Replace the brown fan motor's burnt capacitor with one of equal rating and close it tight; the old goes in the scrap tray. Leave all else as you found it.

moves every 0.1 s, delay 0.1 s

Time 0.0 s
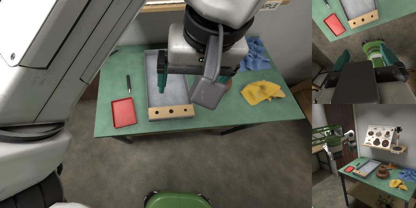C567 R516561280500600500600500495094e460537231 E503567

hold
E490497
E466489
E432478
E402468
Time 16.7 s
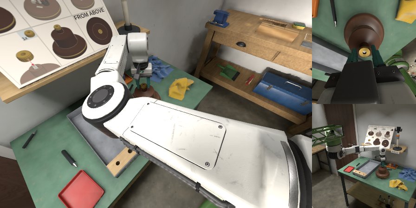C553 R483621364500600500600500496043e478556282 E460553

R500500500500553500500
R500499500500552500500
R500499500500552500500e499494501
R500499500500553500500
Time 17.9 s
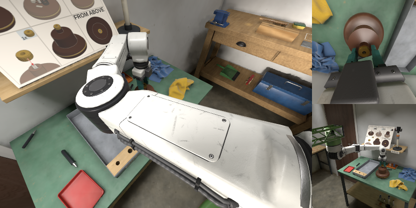C553 R483621364500600500457500410043e477551283 E460553

R500500500500449500500
R501500500500448500500
R500499500500447501500e500501498
R500499500500447500500
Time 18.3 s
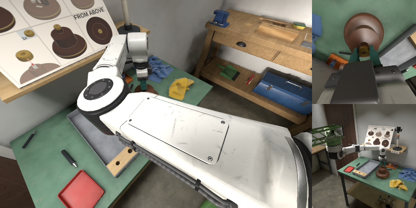C553 R483621364500600500523500403033e477553282 E460553

R500499500500447500500
R500499500500447500500
R500499500500447500500e501504499
R500499500500448500500
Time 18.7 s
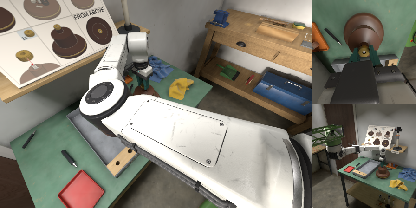C553 R484621364500600500579500438032e477554282 E460553

R500499500500448500500e500501499
R500499500500447501500
R500499500500447501500
R500499500500447500500
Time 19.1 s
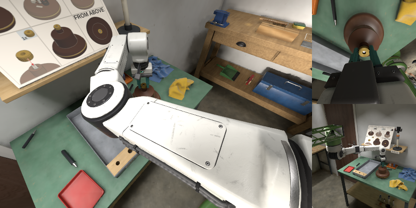C553 R484621364500600500598500519032e478556282 E460553

R499499500500447500500e502506500
R499499500500447500500
R499499500500447500500e501503500
R499499500500447500500
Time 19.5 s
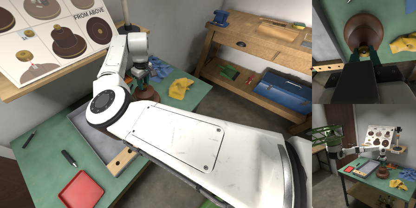C553 R484621364500600500557500582032e479559282 E460553

R499499500500448500500
R499499500500448500500
R499499500500447500500e502505500
R499499500500447500500
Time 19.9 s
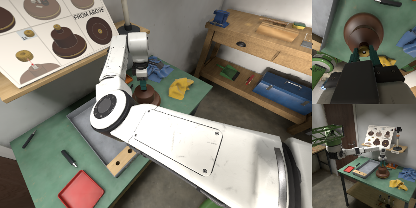C553 R484621364500600500485500599032e480562281 E460553

R499499499500447500500
R499499499500450500500e502505500
R499499499500468500500
hold
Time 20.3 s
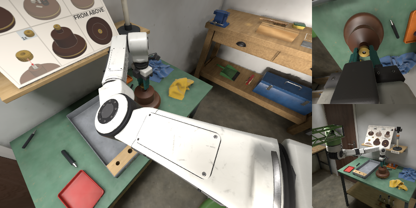C553 R484621364500600500421500562032e481564281 E460553

R499499499500498500500
hold
hold
R499499499500502500514
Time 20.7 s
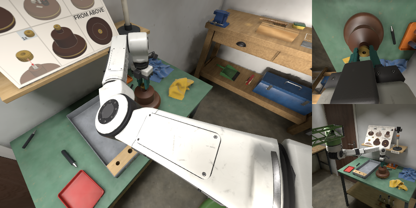C553 R484621364500600500415500553032e481564281 E460553

R499499499500507500511
R499499499499524500500
R499499499499542500500
R501500500500552500500e496492500
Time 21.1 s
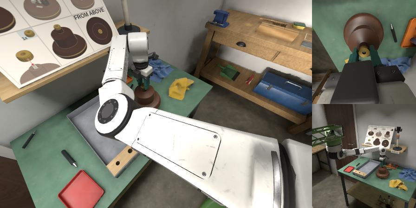C553 R483621364500600500424500565040e481564282 E460553

R501500500500553500500
R500499500500553500500
R500500500500553500500e498494500
R500500500500552500500
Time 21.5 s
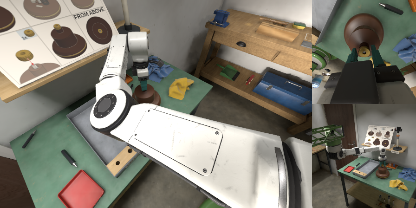C553 R483621364499600500479500598043e479561282 E460553

R500499499500552500500e497492501
R501500500500553500500
R500499500500553500500
R501500500499553500500e499494501
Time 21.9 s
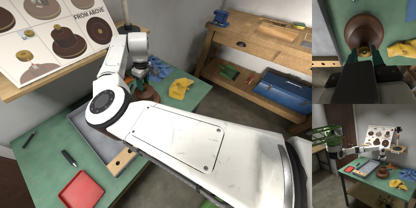C553 R483621364500600500553500585043e478558282 E460553

R500500500499553500500
R500499500500553500500
R500499500500552500500e498493500
R500499500500552500500
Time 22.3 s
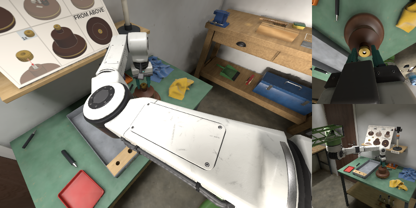C553 R483621364500600500599500515043e478556282 E460553

R500500500500553500500
R501500500500553500500e498494499
R500499499500552500500
R500499499500552500500
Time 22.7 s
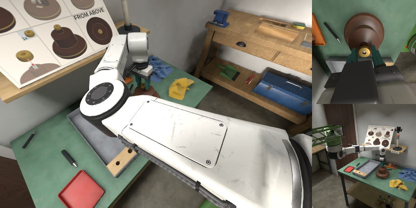C553 R483621364500600500581500442043e477554282 E460553

R500500500500553500500
R500500500500553500500e499495501
R500500500500553500500
R500499500500553500500
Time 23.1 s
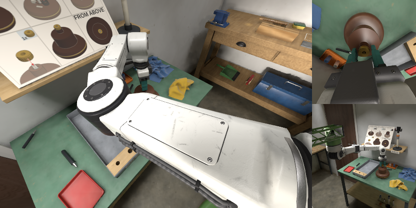C553 R483621364500600500519500402043e477552282 E460553

R500499500500549500472e499495500
R500499500500529500500
R500500500500505500500
R501500500500479500500
